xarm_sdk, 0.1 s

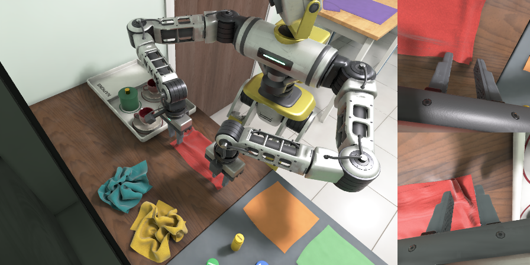R 389 -162 40, 0 0 -100, -15 -99 0, 31. L 421 53 40, 0 0 -100, 15 99 0, 32. Base. Camera 813 236 750, -53 -38 -76, -63 78 5
right.set_servo_cartesian([389.2, -161.8, 39.9, -179.8, -0.1, -8.8])
right.set_gripper_position(243)
left.set_servo_cartesian([420.7, 53.1, 40.0, 179.8, 0.2, 171.4])
left.set_gripper_position(244)
base.move(0.0, 0.0, 0.0)

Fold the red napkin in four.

right.set_servo_cartesian([389.0, -161.6, 43.0, -179.8, -0.1, -8.8])
left.set_servo_cartesian([420.7, 52.9, 43.3, 179.7, 0.1, 171.5])
base.move(-0.2, 0.0, 0.0)
